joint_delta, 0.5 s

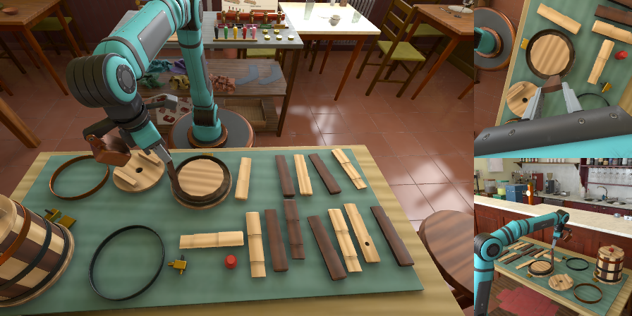R joints -13 10 79 11 99 52, 699 195 228, -19 15 -97, 61 79 0, 36. Base. Camera 1002 485 661, -62 -18 -76, -32 95 3

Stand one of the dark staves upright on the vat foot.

R498500510497494501490 B500500500
